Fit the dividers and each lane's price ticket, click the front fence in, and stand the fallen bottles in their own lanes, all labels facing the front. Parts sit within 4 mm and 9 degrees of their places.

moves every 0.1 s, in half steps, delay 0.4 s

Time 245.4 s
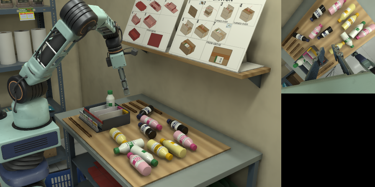C520 R484619585522597506512504401032e453527497

R556512393503534530500e510544457
R551530400505534531500e517554461
R548550405508534533500e523566462
R542572420512534531500e525578463
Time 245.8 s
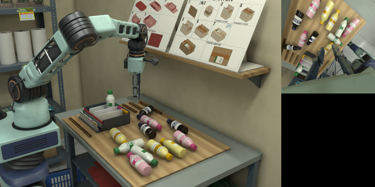C520 R498619558495600504484503401032e454536482

R537590431514534527500e524586465
R532600440515532525500e521592469
R530604443517532527500e521600473
R527602448516530524500e517598480
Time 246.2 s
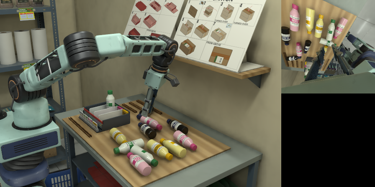C520 R508628536473595514458502409032e458549473

R526598450515530521500e516592489
R520574463511522516500e511572497
R515550476507514511500e510554503
R507526488502508504500
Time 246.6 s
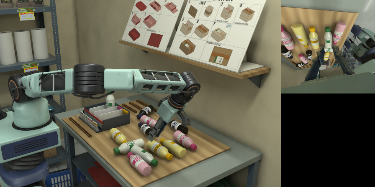C520 R515649523459585534437501422032e463569466

hold
R500498500498500499500
hold
hold
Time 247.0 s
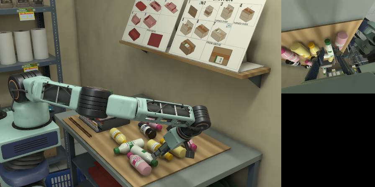C520 R518664516456576547426499432032e466587465

hold
hold
R493518507500502500500
R486540512
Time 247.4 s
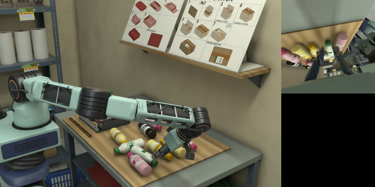C520 R519664516456577547426498433032e466587465

R483550513
R487546511
R493528507
R498508503
hold
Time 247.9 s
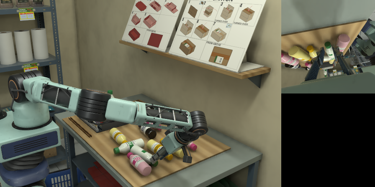C520 R517670518456577547425498433032e466589464

hold
R501500498500500500468
hold
hold
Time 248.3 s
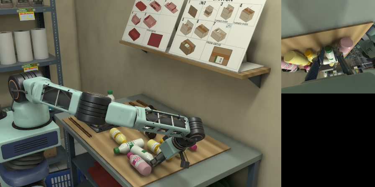C520 R515675519456577547425499433032e465591464

hold
hold
hold
R502498501499500497500
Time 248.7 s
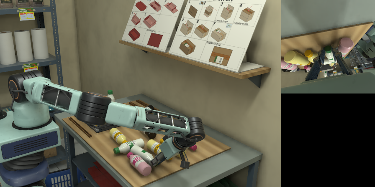C520 R515675519456577547425499433026e465591464

R507488504498492487500
R514474508494484475500e489464491
R522452514490472459500e481438486
R526434518488462443500e471416482
